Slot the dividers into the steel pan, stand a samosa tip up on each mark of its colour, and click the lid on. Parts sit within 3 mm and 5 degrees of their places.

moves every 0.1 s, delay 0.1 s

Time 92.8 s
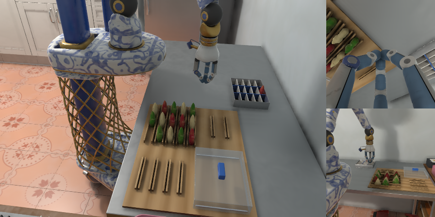C536 R545625471502600501598498520000t500493647i506504648m493504647e509497505

R481502493
R467504487500500501500
R455506482499500501500t500504498m505497497
R449507480t500499499i499500498m501500498
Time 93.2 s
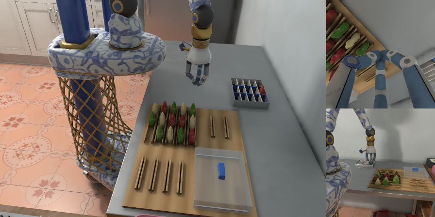C536 R535626467501600501598498520000t500493647i506504648m493504647e506495502

R448507480t500492499i506504499m495503499
R448508480499499501500t500489499i510506499m491505499
R448508480499499502500m492505500
R449507481t500495500i506503500
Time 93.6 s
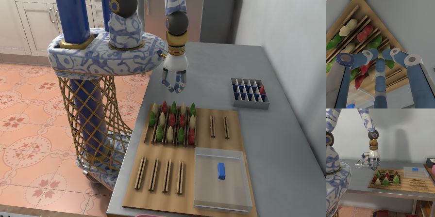C536 R513629458501600500598499521012t500484646i512507646m488506646e498494493

R455508483
R470511489
R486512494
R496508498
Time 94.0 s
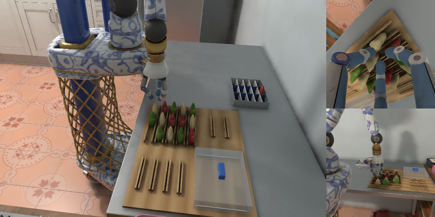C536 R497633453501600500598499521020t500481646i516509646m484509646e490495484

hold
hold
hold
hold
R500504499500502500500
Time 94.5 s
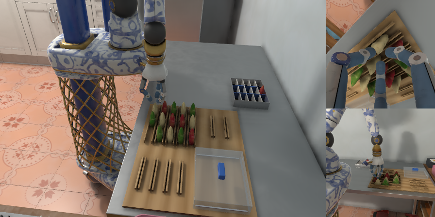C536 R497634452500600500598500521020t500481646i516509646m484509646e491496482

R500509499500504501500
R501512499500505501500
R501512499500504500500
R500510499
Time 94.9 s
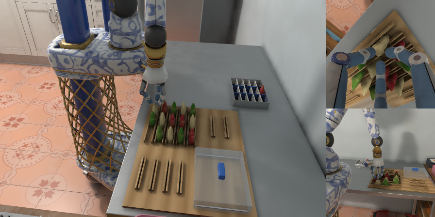C536 R497638452499600500599501517020t500481646i516509646m484509646e492498479

R500508499t500502500i498499500m502499500
R500507500t500504500i496498500m504498500
R500505500t500504500
R500502500t500504500i496498500m504498500
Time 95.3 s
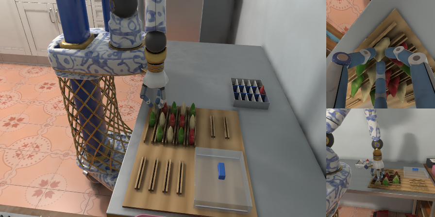C536 R497641452500600500599500515017t500483646i514508646m486508646e493501475

Rt500504500i496498500m504498500
Rt500499500i501500500m504498500
Rt500501499i499499499m501499499
Rt500504498i495496497m505497497
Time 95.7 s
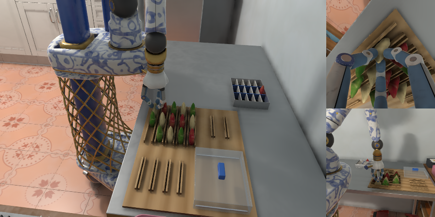C536 R497642452500600500599500515011t500486647i512507647m489507647e493501475

Ri495497498m503498498
hold
hold
R500491500
R500481500m503498498
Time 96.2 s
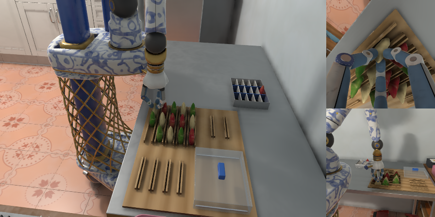C536 R497642452500600500599500515010t500486646i511507646m489506646e493501475

R503466501
R509458503e497476544
R525466509e504483540
R543480515e513493530
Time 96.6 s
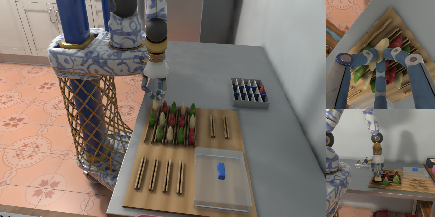C536 R498629452500600500599500515010t500486646i511507646m490506646e491493487

R554492518500499499500i496497498e520501521
R556498519
R556500520501499499500
R557500519501499499500
